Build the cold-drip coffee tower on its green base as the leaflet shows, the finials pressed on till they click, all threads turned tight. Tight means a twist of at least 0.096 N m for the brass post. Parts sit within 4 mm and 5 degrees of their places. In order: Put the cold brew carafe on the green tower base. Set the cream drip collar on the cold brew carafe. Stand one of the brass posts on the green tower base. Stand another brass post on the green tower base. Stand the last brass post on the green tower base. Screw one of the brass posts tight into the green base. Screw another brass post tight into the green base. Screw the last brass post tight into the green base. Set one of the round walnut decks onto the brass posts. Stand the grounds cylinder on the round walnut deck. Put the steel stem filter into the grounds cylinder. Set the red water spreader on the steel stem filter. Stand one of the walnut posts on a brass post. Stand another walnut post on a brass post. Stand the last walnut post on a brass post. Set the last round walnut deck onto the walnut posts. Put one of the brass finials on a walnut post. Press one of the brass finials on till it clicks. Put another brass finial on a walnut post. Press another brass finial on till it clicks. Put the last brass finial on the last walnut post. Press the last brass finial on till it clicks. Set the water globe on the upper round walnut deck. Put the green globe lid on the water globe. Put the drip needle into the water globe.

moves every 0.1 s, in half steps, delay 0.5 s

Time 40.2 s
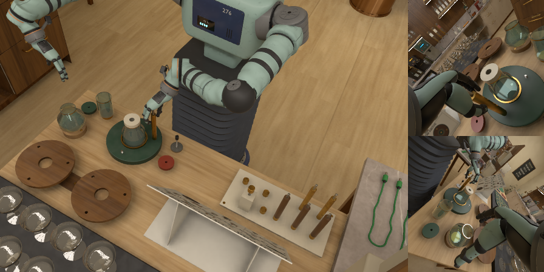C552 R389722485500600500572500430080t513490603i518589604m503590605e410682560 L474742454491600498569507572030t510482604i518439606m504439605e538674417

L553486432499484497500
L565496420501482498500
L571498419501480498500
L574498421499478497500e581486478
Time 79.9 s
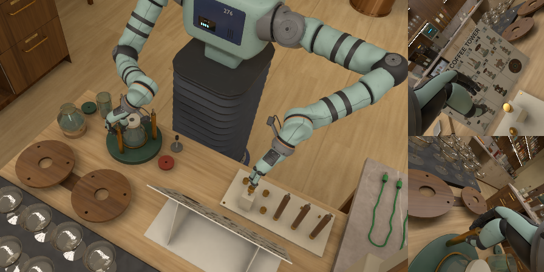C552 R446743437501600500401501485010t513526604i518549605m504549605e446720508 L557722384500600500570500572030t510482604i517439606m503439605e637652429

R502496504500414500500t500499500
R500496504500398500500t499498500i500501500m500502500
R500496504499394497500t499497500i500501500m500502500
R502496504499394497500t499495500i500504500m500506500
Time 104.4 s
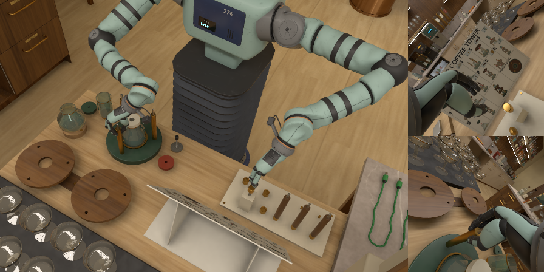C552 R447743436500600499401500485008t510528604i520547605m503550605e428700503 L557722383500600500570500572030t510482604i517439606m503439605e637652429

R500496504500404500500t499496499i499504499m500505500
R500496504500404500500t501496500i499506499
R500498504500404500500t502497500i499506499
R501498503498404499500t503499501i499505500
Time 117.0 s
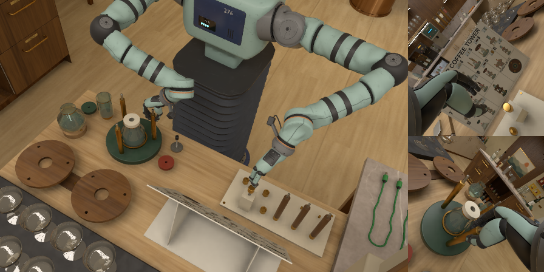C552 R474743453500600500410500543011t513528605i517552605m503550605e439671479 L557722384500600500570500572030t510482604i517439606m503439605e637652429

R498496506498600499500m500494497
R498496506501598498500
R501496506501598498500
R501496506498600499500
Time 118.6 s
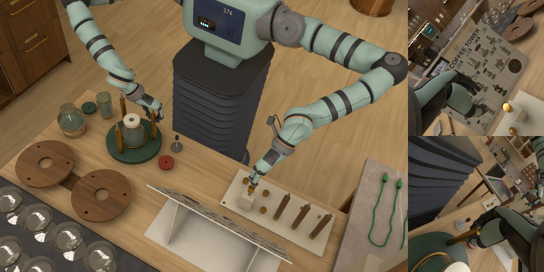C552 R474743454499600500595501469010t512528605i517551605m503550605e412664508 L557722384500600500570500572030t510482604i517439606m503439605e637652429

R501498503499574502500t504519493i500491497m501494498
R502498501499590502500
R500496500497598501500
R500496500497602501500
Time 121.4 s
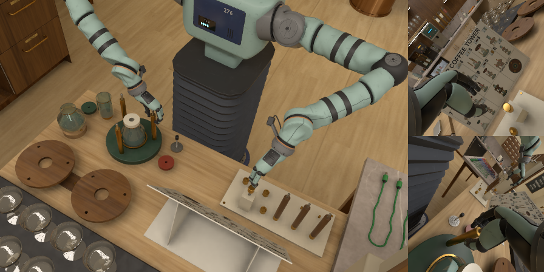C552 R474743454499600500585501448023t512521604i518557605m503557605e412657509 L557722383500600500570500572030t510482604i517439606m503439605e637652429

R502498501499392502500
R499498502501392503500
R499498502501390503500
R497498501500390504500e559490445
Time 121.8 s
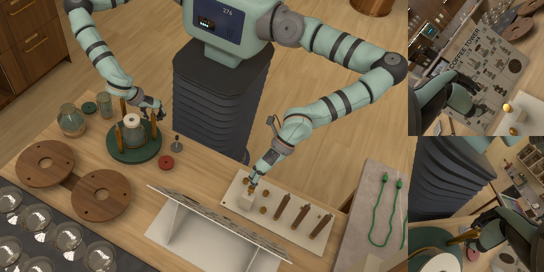C552 R474742454500600500598500520023t512521604i518557605m503557605e415668504 L557722384500600500570500572030t510482604i517439606m503439605e637652429

R497498501498392503500
R499498502498392503500
R499498502498392503500e540488471
R497498501498392503500
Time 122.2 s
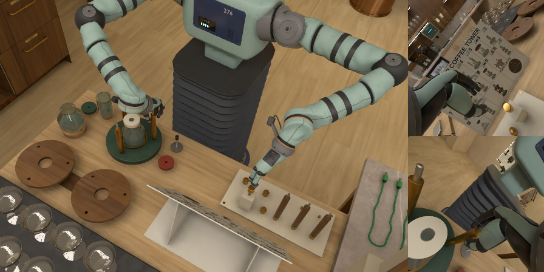C552 R474742454502600500551499586023t512521604i518557605m503557605e426670489 L557722383500600500570500572030t510482604i517439606m503439605e637652429

R497498501498392503500
R500498500498392503500
R500498500498404503500
R499498502499444502500
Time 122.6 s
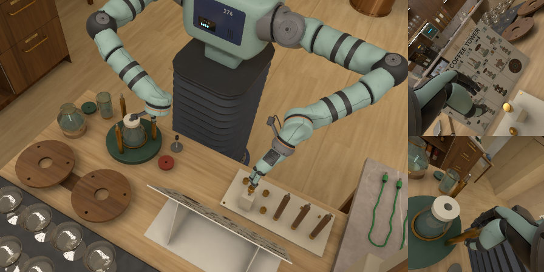C552 R474742454502600500471501596023t512521604i518557605m503557605e437669480 L557722383500600500570500572030t510482604i517439606m503439605e637652429

hold
R501498503
hold
R501496503498500499500t500503500i500497500m500497500
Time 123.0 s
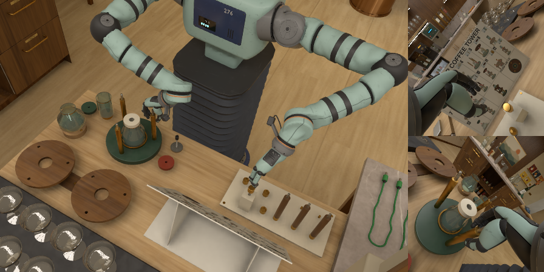C552 R474742453500600501410500543023t512521604i518557605m503557605e440669478 L557722384500600500570500572030t510482604i517439606m503439605e637652429

Rt500505500i500495500m500496500
R498498503m500496500
Rt500504500i500495500m500496500
Rt500503500i500495500m500496500
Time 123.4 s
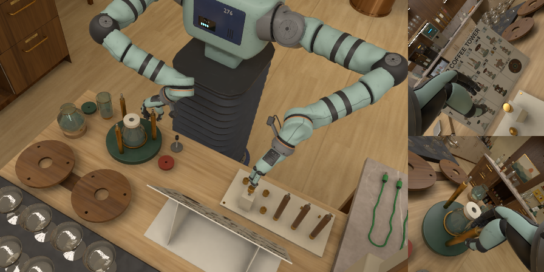C552 R474742453500600500404500529023t512521604i518557605m503557605e439670479 L557722384500600500570500572030t510482604i517439606m503439605e637652429

Rt500498500i500495500m500496500
Ri499500500m500495500
Rt500502500i499497499m501500500
Rt501509498i499494498m500499499
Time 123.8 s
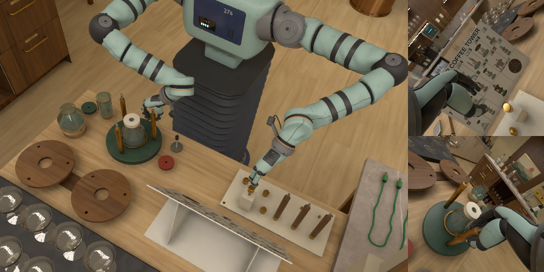C552 R474742453500600500404500529015t512525604i518553605m503553605e438671479 L557722384500600500570500572030t510482604i517439606m503439605e637652429

Rt502515496i499490497m500497498
R501498503500510500500t501512497i500491497
R501498503500546500500
R498498503500582500500t501511497i500491497
R498496503500598500500t502512496i499490496m501496498
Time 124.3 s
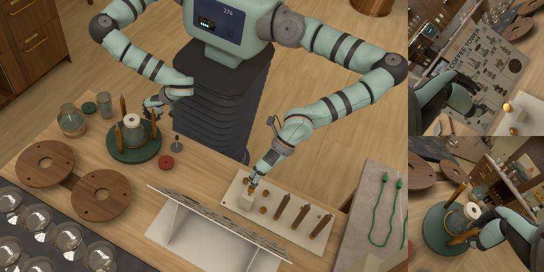C552 R474742453500600500404500529014t512524604i518551606m504550605e438671479 L557722384500600500570500572030t510482604i517439606m503439605e637652429

R498496503500600500500t502514496i498489496
R498498503500598500500t503515495m500495498
R500496504500598500500i499489496m500495498
R500496504498600499500t503516495
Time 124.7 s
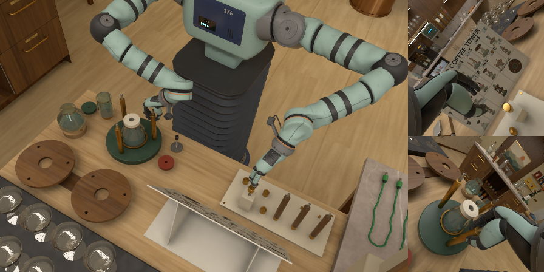C552 R474743453500600500414500551011t512526604i519550606m503550605e440669478 L557722384500600500570500572030t510482604i517439606m503439605e637652429

R500496504499600497500
R500496504499598497500
R500496504500598500500
R500496504500598500500
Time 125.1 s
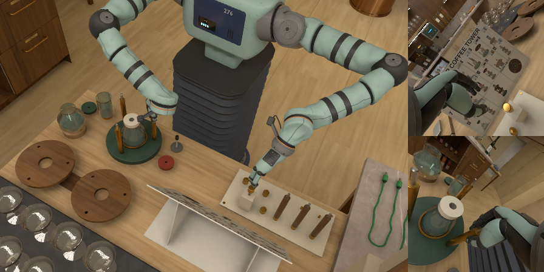C552 R474743454499600500474500597010t512526604i517550605m503549605e439666478 L557722383500600500570500572030t510482604i517439606m503439605e637652429

R500496504498598499500
R500496504498598499500e447494564
R500496504499598497500
R500496504498600499500
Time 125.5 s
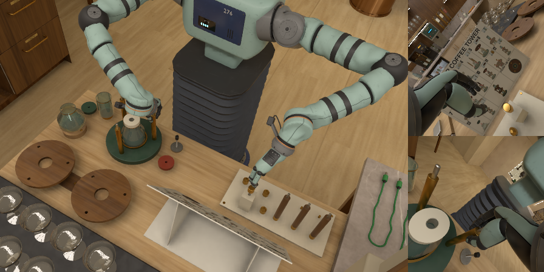C552 R474743454499600500549500587010t512527604i519550605m503549605e430667485 L557722384500600500570500572030t510482604i517439606m503439605e637652429

R500496504498594499500e473468547
R501496503497574498500
R501496503498554499500
R501496503500548500500
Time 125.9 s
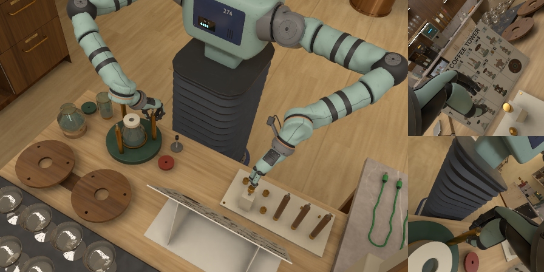C552 R474743454499600501596501528010t512527604i519550605m503549605e419667497 L557722384500600500570500572030t510482604i517439606m503439605e637652429

R501498503499546502500e512450481
R503498507500546500500e492496512
R503496507499548497500e472560551
R500496504498550499500
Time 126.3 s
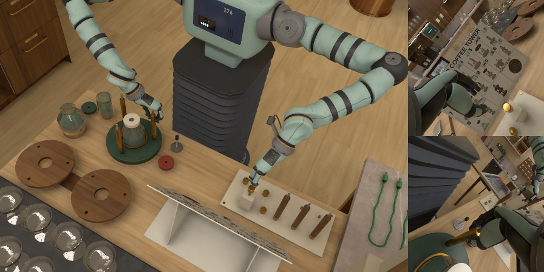C552 R474743454500600500594500465010t512527604i519550606m503550605e413661507 L557722384500600500570500572030t510482604i517439606m503439605e637652429

R500498504499556502500t506516494
R502498504499574502500
R501498503499592502500
R499496502500600500500t504515495i498488495
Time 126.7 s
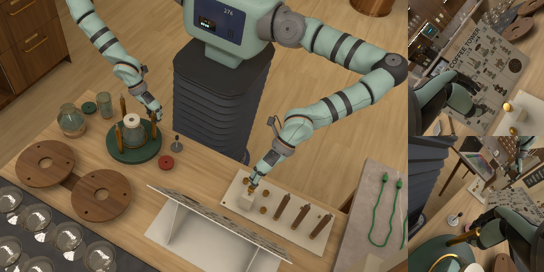C552 R475743454500600501575501434010t511527604i519549605m503550605e413655507 L557723383500600500570500572030t510482604i517439606m503439605e637652429

R500496500498600499500
R501498503499600502500
R501496503500594504500e553566451
R501496503500556504500
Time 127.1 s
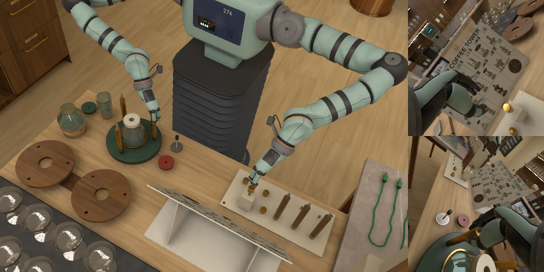C552 R475743454500600501533501406010t512527604i519550606m503550605e410672517 L557722384500600500570500572030t510482604i517439606m503439605e637652429

R501496503499518502500
hold
R500496504501500503500
R501496503
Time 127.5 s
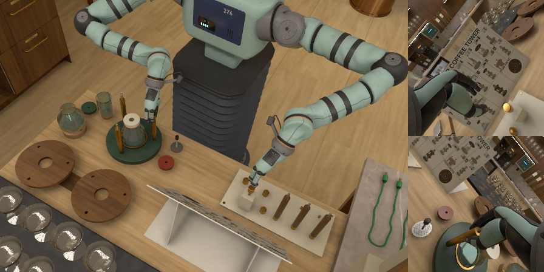C552 R475743454502600500458501409010t513527604i518550605m503549605e417689512 L557722384500600500570500572030t510482604i517439606m503439605e637652429

hold
hold
hold
R501496503500496500500t501508498i500494498m500498499
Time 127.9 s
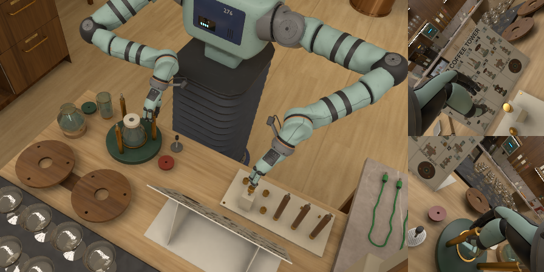C552 R475743453501600499444500417010t513527604i517550605m503549605e421694508 L557722384500600500570500572030t510482604i517439606m503439605e637652429

R501496503500486500500t499500500i500499500m500499500
R500496504500450500500t500499500i500501500m500501500
R500496504501412498500t500498500i500502500m500502500
R500498504501394498500t500498500i500502500m500503500e449422546
R500498504500390500500t500497500i500502500m500503500
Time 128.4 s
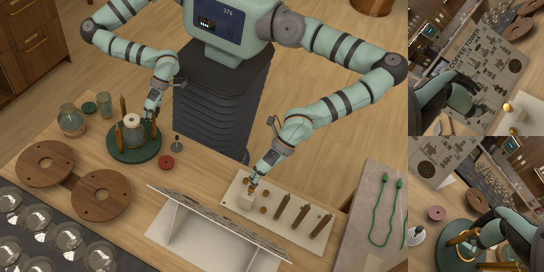C552 R475743453500600500444499417010t513527604i517550605m503549605e422694508 L557722384500600500570500572030t510482604i517439606m503439605e637652429

R498496506499390497500t500497500i500505500m500506500
R500496504500396496500e491396477
R499494502499418497500i500503500
R498494499499442497500e519402444
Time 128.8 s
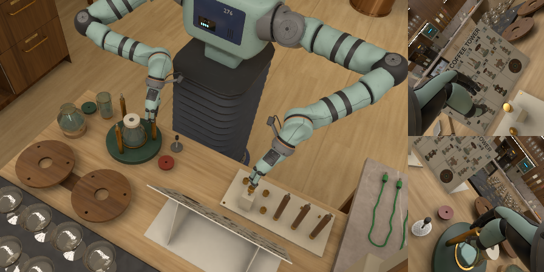C552 R475743454500600501478501402014t513525605i518552606m503551605e415688513 L557722383500600500570500572030t510482604i517439606m503439605e637652429

R499496502501452498500e533416438
R496496500500454500500m500499500
R497496498499440502500
R498498503502414501500
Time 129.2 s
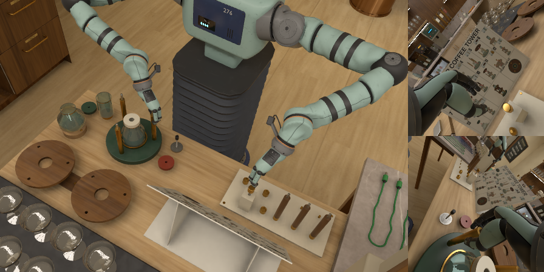C552 R475743455499600501558501418022t513522605i518556606m503557605e410668515 L557722384500600500570500572030t510482604i517439606m503439605e637652429

R497496505501396498500
R501496503499392497500e531542451
R502496501500392500500
R500496500501392503500
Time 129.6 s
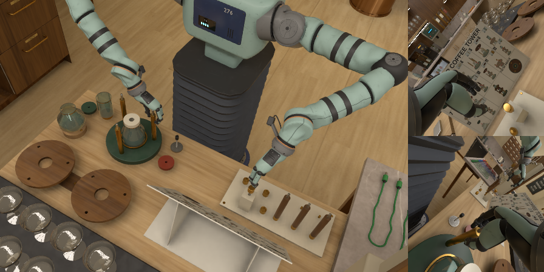C552 R474742454500600500585500448023t513522604i518557606m503558605e414653505 L557722383500600500570500572030t510482604i517439606m503439605e637652429

R500498500501392503500e560504429
R499498502499392502500
R499498502499392502500
R497498501500392504500e559492448
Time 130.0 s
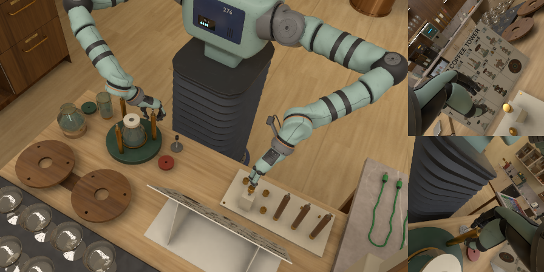C552 R474743454500600499598500519023t513522605i518557606m503557605e416666502 L557722384500600500570500572030t510482604i517439606m503439605e637652429

R497498501500392504500
R499498502498392503500
R499498502498392503500e534492477
R499498502498392503500
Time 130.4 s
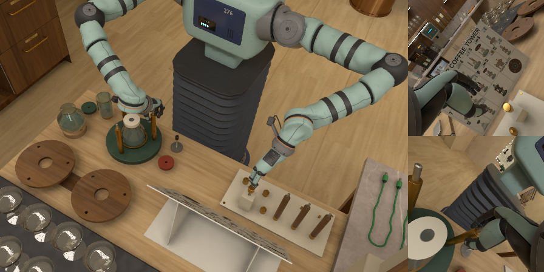C552 R474742454502600500553500585023t513522605i518557606m503557605e428668487 L557723383500600500570500572030t510482604i517439606m503439605e637652429

R499496502498392503500
R497498501496392502500
R499498502497418501500
R501496503499462502500
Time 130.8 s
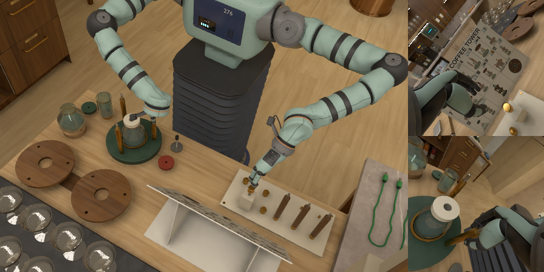C552 R474742454502600500473500596023t513522605i518557606m503557605e438667479 L557722383500600500570500572030t510482604i517439606m503439605e637652429

hold
R500498500
hold
Rt500505500i500493500m500495500
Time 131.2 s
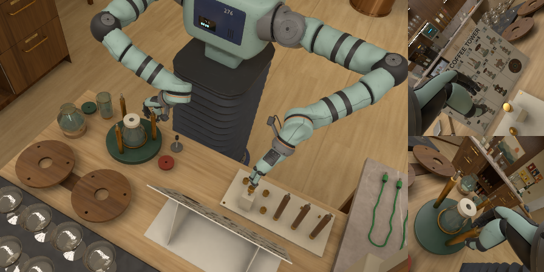C552 R474743453501600500410501544023t513522605i518557606m503557605e439668478 L557722384500600500570500572030t510482604i517439606m503439605e637652429

hold
Ri500493499m500495500
Rt500505500i500493499m500495500
Rt499500500i500498499m500495500
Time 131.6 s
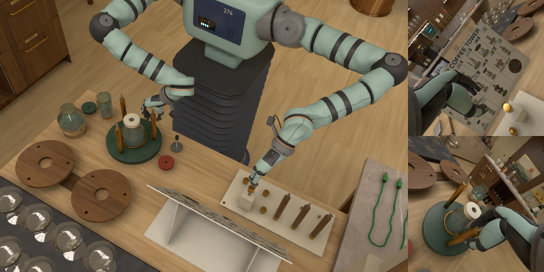C552 R474742453500600500404500528023t513522605i518557606m503557605e439669478 L557722384500600500570500572030t510482604i517439606m503439605e637652429

Rm500495500
Rt500505498i500496498m501499499
Rt501512497i499492498m501498499
Rt501514496i499490497m501497498
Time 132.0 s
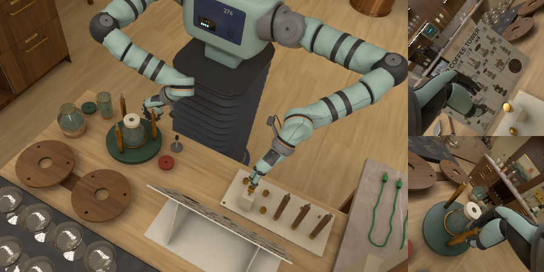C552 R474742453500600500404500528014t513525605i518552606m503552605e439669478 L557722384500600500570500572030t510482604i517439606m503439605e637652429

hold
Rm500496498e498510503
Re494528510
Re490542515
R499498502500504500500e493542515
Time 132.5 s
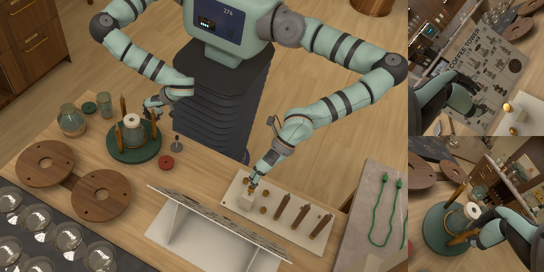C552 R474742453500600500404500529011t513526604i518551605m504550606e439669478 L557722384500600500570500572030t510482604i517439606m503439605e637652429

R498498503500538500500t501514496i500490497m500496498e503520502
R500498504500578500500
R500498504500596500500t502516495m500495498
R498496503500600500500t503517494i499489496
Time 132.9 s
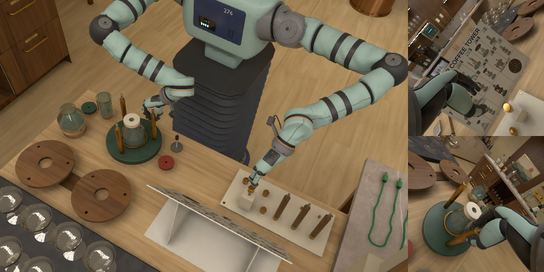C552 R474742453500600500404500529011t513527604i518551606m503550605e438672479 L557722384500600500570500572030t510482604i517439606m503439605e637652429

R498496503498600499500e488498507
R500498504498598499500
R500496504500598500500m501495497
R500496504500598500500
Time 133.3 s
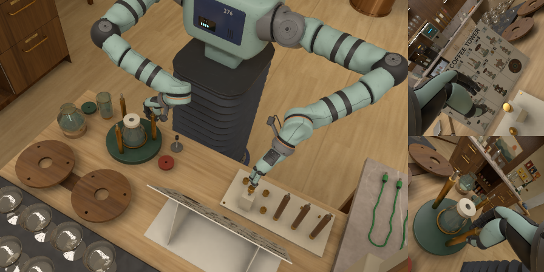C552 R474743453500600500423500564010t512527605i519550606m503550605e439676480 L557722384500600500570500572030t510482604i517439606m503439605e637652429

R500496504499598497500
R500496504499600497500
R500496504498600499500
R500496504498598499500
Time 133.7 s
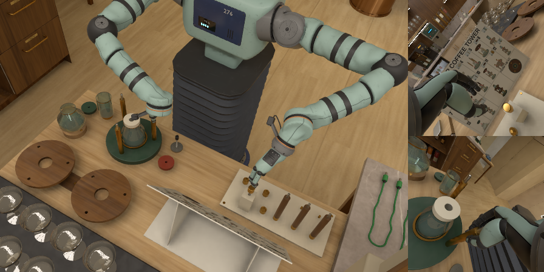C552 R474743454499600500490500599010t512527604i519550606m503549605e436674481 L557722384500600500570500572030t510482604i517439606m503439605e637652429

R500496504498598499500
R500496504498598499500
R500496504498598499500
R500496504498598499500e465484563
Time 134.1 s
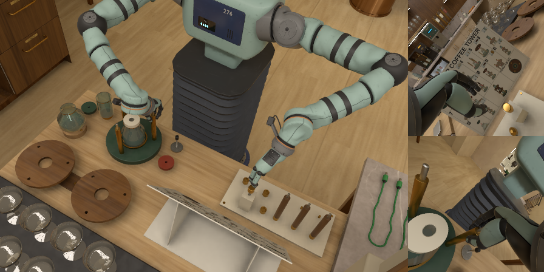C552 R474743454500600500562500578010t513527604i519550606m503550605e427676490 L557722383500600500570500572030t510482604i517439606m503439605e637652429

R500498504498600499500t504516494i498488495m500495498
R500498504497600501500
R503496507498594499500e488516545
R504496505498592499500
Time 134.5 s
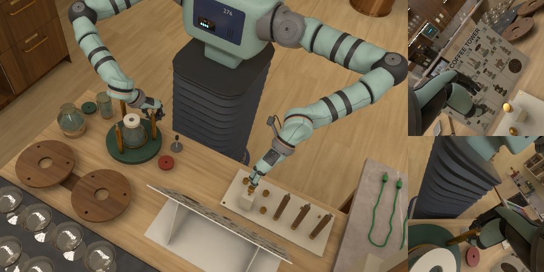C552 R474743454499600501599501513010t512527604i519550606m503550605e416677505 L557722384500600500570500572030t510482604i517439606m503439605e637652429

R502498504497596501500e511580538
R501496503497600501500
R501496503496600502500
R502496501496600502500
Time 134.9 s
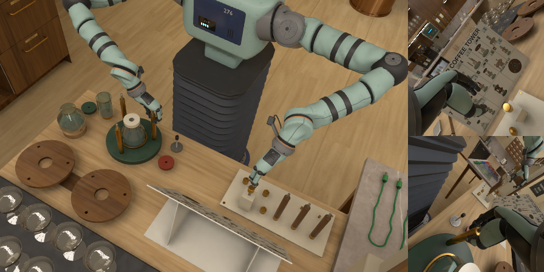C552 R474743454499600501580502440010t513528604i519550606m503550605e410672516 L558722384500600500570500572030t510482604i517439606m503439605e637652429

R500496500496600502500
R500496500498598503500
R500494500498566503500
R502494501498524503500
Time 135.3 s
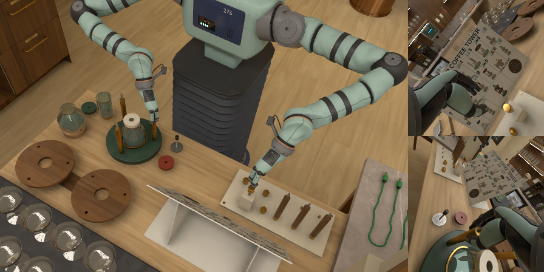C552 R475743454501600502518502402010t513528604i519551606m503550605e412687523 L557722384500600500570500572030t510482604i517439606m503439605e637652429

hold
hold
R499494502499496502500t504514496i498489496
R499494502499486502500t502506499i499495499m500498500
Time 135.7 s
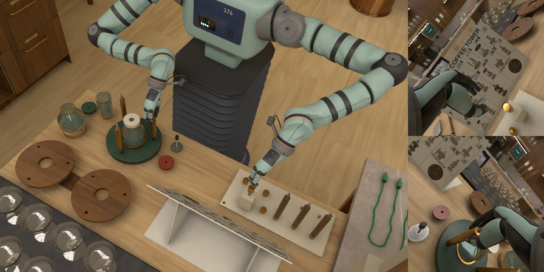C552 R475743454501600500448501414010t513527604i519550605m503549605e424706518 L557722384500600500570500572030t510482604i517439606m503439605e637652429

R501496503502452501500t499500500i500501500m500501500
R500496504502418501500t499499500i501501500m500502500e432420525
R500496504498402499500t499499500i501502500m500502500
R500496504499398497500t500498500i500502500m500502500
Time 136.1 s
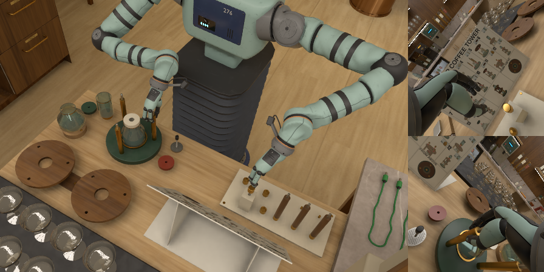C552 R475743453500600500444500417010t513527604i519550605m503549605e427709517 L557722384500600500570500572030t510482604i517439606m503439605e637652429

R500496504501398498500t500496500i500505500m500505500
R500496504501398498500m500506500
R500496504499400497500i499503500m501505500
R497496501499404497500m501502500
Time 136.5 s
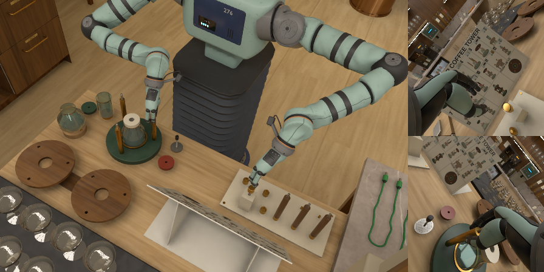C552 R475743454499600500485500401013t513525605i519552606m503551605e419699520 L557722384500600500570500572030t510482604i517439606m503439605e637652429

R494496498500404500500
R498494499501402498500
R502494501502400497500
R502496504501398498500
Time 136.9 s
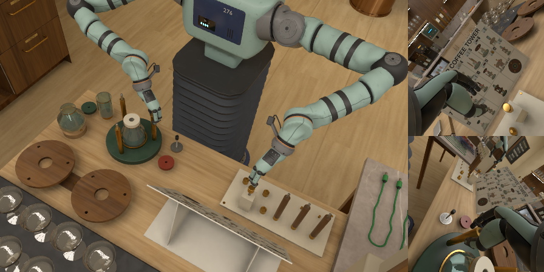C552 R475743455499600501559501420022t513522605i519556606m503556605e410682522 L557722384500600500570500572030t510482604i517439606m503439605e637652429

R502496504501398498500
R501496503500398500500
R501496503500398500500
R501498503502398501500
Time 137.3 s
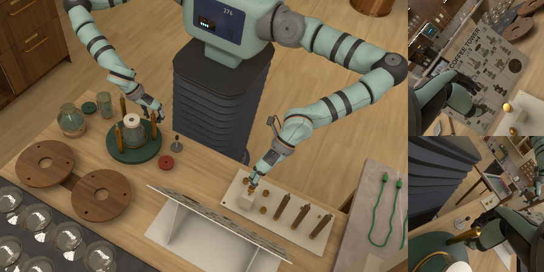C552 R474743454499600500598501481023t513522605i518557606m504558605e411673513 L557722384500600500570500572030t510482604i517439606m503439605e637652429

R501498503501398503500
R499496502501398503500e555484440
R499498502501400503500
R501498503499400502500
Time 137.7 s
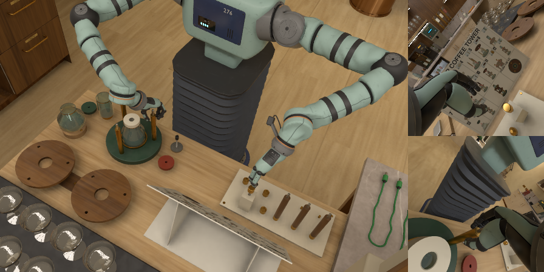C552 R474742454501600499583500555023t513521605i518557606m504558605e419676500 L557722384500600500570500572030t510482604i517439606m503439605e637652429

R501496503499398502500
R501498503501398503500
R501498503501398503500
R502496501499402502500
